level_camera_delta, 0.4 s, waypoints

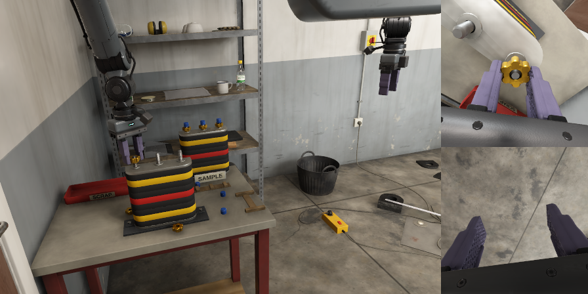R 580 225 1074, 0 100 0, 71 0 71, 76. L -280 338 836, 0 100 0, -72 0 -70, 33. Base. Camera 573, -2 36 93, 100 5 0

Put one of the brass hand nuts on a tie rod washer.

R500499500501499500500 L500508500499500500467 B500500500
